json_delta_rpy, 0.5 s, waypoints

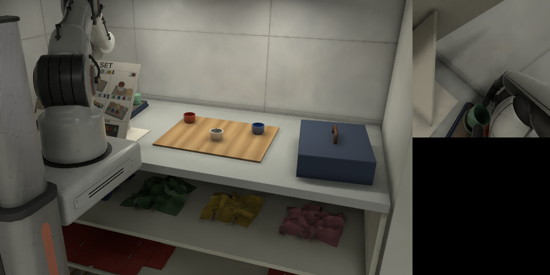R 627 500 51, 0 3 -100, -18 98 3, 26, tips 24 34 155, 24 98 157, 9 63 92, -15 60 82, -31 58 74. Base. Camera -620 -633 580, 84 36 -40, 39 -92 0

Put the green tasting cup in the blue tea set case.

{"arm": {"position": {"x": 2.4, "y": 2.3, "z": -17.2}, "grip": 0.08, "thumb": {"thumb_x": 0.5, "thumb_y": 4.5, "thumb_z": -1.3}, "index": {"index_x": 0.7, "index_y": -4.8, "index_z": -1.3}, "middle": {"middle_x": 0.0, "middle_y": -0.7, "middle_z": 0.3}, "ring": {"ring_x": 0.2, "ring_y": -0.5, "ring_z": 0.2}, "little": {"little_x": 0.8, "little_y": 0.1, "little_z": 0.3}}, "base": {"forward": -0.2, "left": 0.2, "turn_left": 0.0}}
